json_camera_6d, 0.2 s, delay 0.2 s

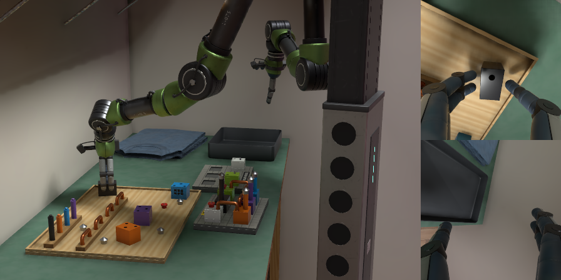R 202 -213 2374, -21 47 86, -19 -88 44, 126, tips 0 -75 146, 12 74 147, -12 74 147. L -317 130 1959, 1 97 25, -17 -25 95, 47, tips 0 33 145, 12 -31 147, -12 -32 147. Base. Camera 1481, 0 -97 -25
{"right": {"position": [0.202, -0.213, 2.374], "rotation": [-0.961, 0.071, -0.269, -0.187, -0.879, 0.438], "gripper": 0.126, "thumb": [0.000, -0.075, 0.146], "index": [0.012, 0.074, 0.147], "middle": [-0.012, 0.074, 0.147]}, "left": {"position": [-0.317, 0.130, 1.959], "rotation": [-0.986, 0.050, -0.160, -0.168, -0.246, 0.955], "gripper": 0.047, "thumb": [0.000, 0.033, 0.145], "index": [0.012, -0.031, 0.147], "middle": [-0.012, -0.032, 0.147]}, "base": [0.000, 0.000, 0.000]}

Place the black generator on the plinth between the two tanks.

{"right": {"position": [0.202, -0.212, 2.374], "rotation": [-0.961, 0.070, -0.269, -0.187, -0.879, 0.439], "gripper": 0.126, "thumb": [0.000, -0.075, 0.146], "index": [0.012, 0.074, 0.147], "middle": [-0.012, 0.074, 0.147]}, "left": {"position": [-0.317, 0.134, 1.960], "rotation": [-0.986, 0.048, -0.161, -0.168, -0.248, 0.954], "gripper": 0.047, "thumb": [0.000, 0.033, 0.145], "index": [0.012, -0.031, 0.147], "middle": [-0.012, -0.031, 0.147]}, "base": [0.000, 0.000, 0.000]}
